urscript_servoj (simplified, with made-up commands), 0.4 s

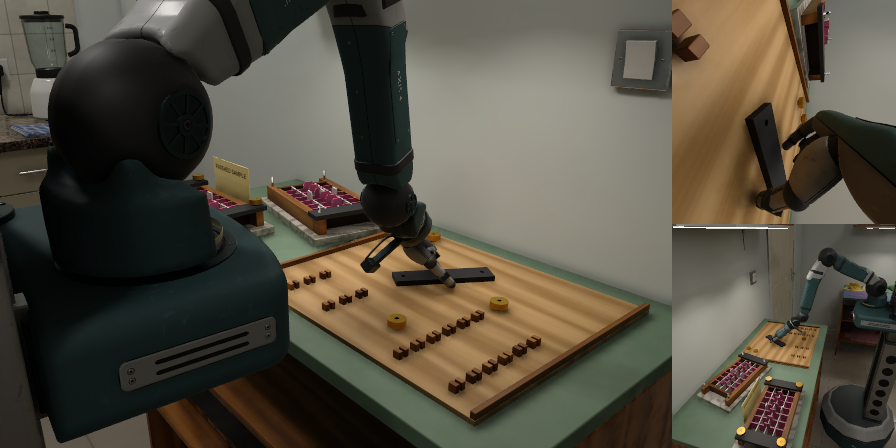R joints -23 55 111 -39 -55, 606 212 844, 58 -29 -76, 44 90 0, 44, tips 15 7 124, 15 87 125, 6 44 74. Torso joints 703. Base. Camera -66 -448 1254, 54 78 -33, 82 -57 -1
servoj([-0.4026, 0.9667, 1.9382, -0.6792, -0.9516])
rq_move(139)
set_thumb([0.015, 0.007, 0.124])
set_index([0.015, 0.087, 0.125])
set_middle([0.006, 0.044, 0.074])
set_torso([0.703])
set_base([0.000, 0.000, 0.0000])

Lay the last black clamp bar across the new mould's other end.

servoj([-0.3981, 0.9617, 1.9143, -0.6076, -0.8864])
rq_move(140)
set_index([0.015, 0.086, 0.125])
set_middle([0.006, 0.043, 0.074])
set_base([0.000, 0.000, 0.0004])
